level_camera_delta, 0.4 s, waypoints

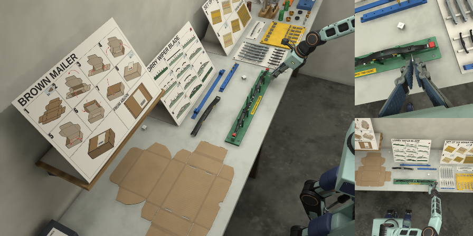R 396 1022 1203, -45 86 22, 45 0 89, 7. Base. Camera 1926, -5 73 68, 100 7 0

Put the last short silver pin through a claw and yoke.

R494500502500500500493 B500500500
